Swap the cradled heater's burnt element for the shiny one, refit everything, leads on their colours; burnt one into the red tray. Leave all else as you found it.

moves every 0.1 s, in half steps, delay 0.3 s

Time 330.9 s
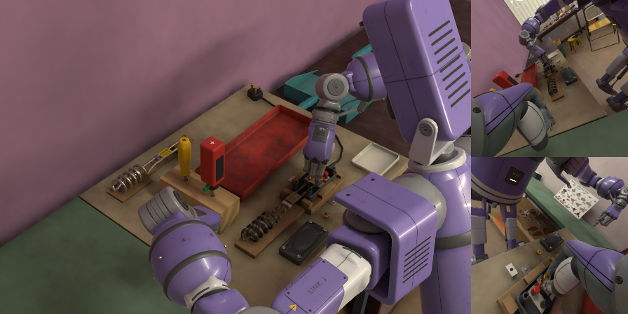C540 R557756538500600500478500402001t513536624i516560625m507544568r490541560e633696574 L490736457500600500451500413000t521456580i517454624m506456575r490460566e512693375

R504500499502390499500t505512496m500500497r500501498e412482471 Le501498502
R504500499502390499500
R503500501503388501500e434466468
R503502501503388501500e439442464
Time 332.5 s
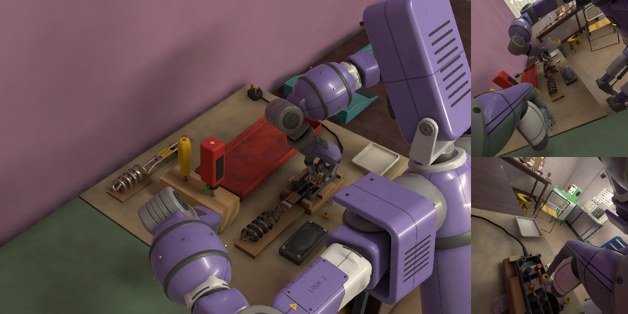C540 R558755537501600500600499502002t515535624i516558625m507545562r490543555e595687561 L490736457500600500451500413000t521456580i517454624m506456575r490460566e512693375

R498496501
R498494501
R500492500
R500492500t502511497i501492498
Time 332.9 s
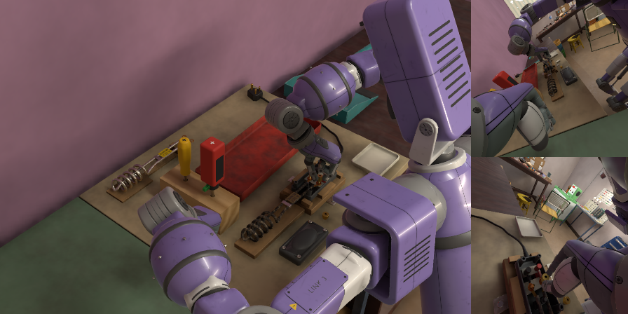C540 R558754537501600500600499502002t515535624i516558625m507545562r490543555e595687561 L490736457500600500451500413000t521456580i517454624m506456575r490460566e512693375

R500494500t498502500i500498500
Rt498502499i501496499m499500501r500499501
Rt497495502i499504502m499498512r500497511
Rt498499502i500501502
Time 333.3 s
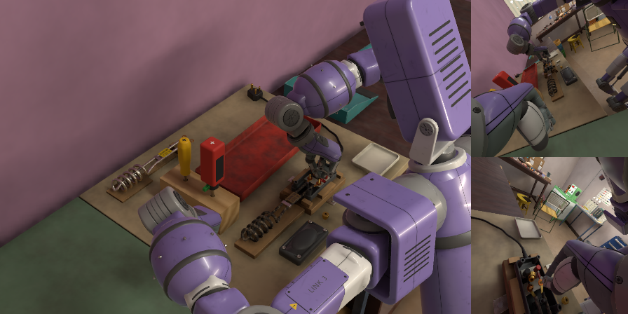C540 R558753537500600500600500501000t518542622i517553624m507545562r490543555e595686561 L490736457500600500451500413000t521456580i517454624m506456575r490460566e512693375

Ri499500502
Rt499499501i500499501m500500502
R501494502500506500500t500491500i499508499m500500501
R502484503500514500500t500490500i499509499
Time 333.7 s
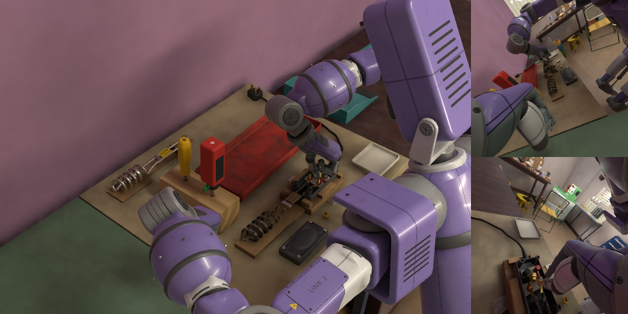C540 R558753537500600500600500501000t515539624i516556626m506543573r490540565e595686561 L490736457500600500451500413000t521456580i517454624m506456575r490460566e512693375

R506484508500528500500
R509494513500544500500
R511500516500558500500e535502519
R513500515500564500500e541500520
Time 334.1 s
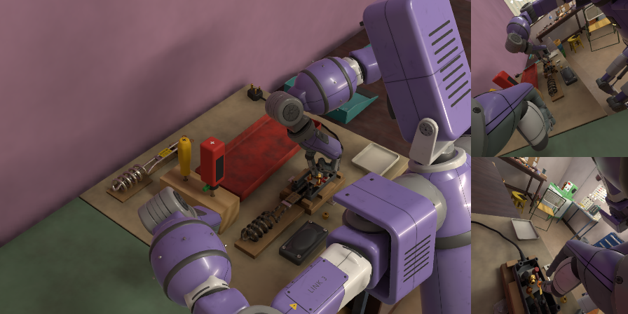C540 R558751537500600500600500494005t515532625i515561625m506543575r490541566e596685562 L490736457500600500451500413000t521456580i517454624m506456575r490460566e512693375

R514500517500568500500e546500521
R514500517500566500500
R509500513498566501500
R505502507498568501500e549504518
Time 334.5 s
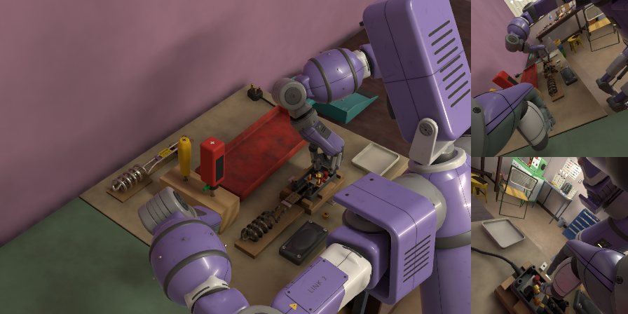C540 R560750541500600500588500452009t515530625i515563625m506543575r490541566e603686566 L490736457500600500451500413000t521456580i517454624m506456575r490460566e512693375

R501502502500566500500e546498514
R500502500500566500500
R500502500500564500500
R500500500499558498500e550498509
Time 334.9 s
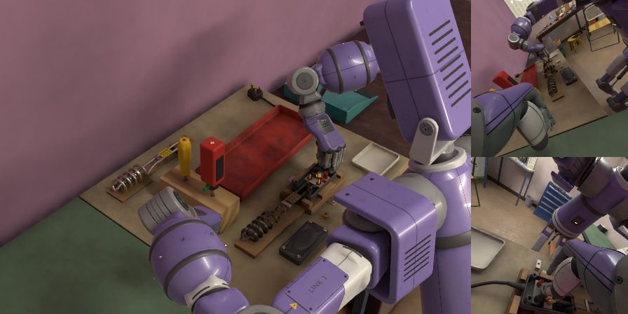C540 R562751543500600500554500416009t515530625i515563625m506543575r490541566e614687570 L490736457500600500451500413000t521456580i517454624m506456575r490460566e512693375

R500500500499548498500
R500502500500534500500
R500502500498520501500
hold
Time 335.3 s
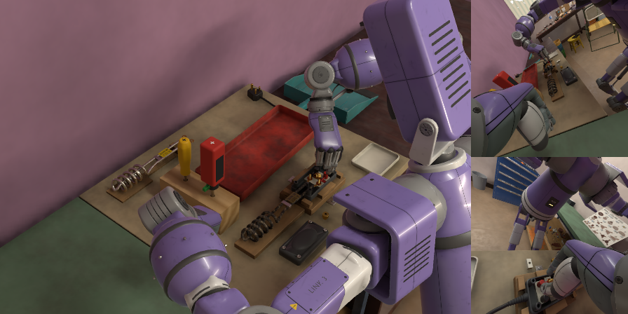C540 R562751543501600500511500401009t515530625i515563625m506543575r490541566e625687573 L490736457500600500451500413000t521456580i517454624m506456575r490460566e512693375

R500500500500502500500
hold
hold
R499510503501500502500
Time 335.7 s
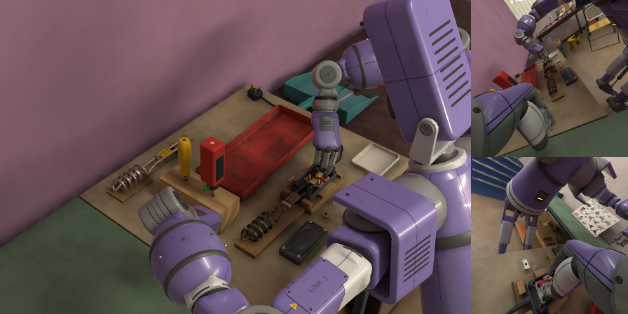C540 R562751543500600499498499400009t515530625i515563625m506543575r490541566e629687573 L490736457500600500451500413000t521456580i517454624m506456575r490460566e512693375

R499520503
R501526502e496506501
R498524501
R500514500
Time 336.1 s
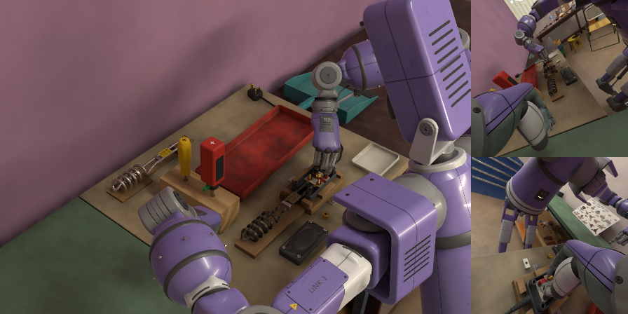C540 R562752543500600500497500400009t515530625i515563625m506543575r490541566e629687573 L490736457500600500451500413000t521456580i517454624m506456575r490460566e512693375

hold
Ri500501500
hold
Rt500504500i500498500
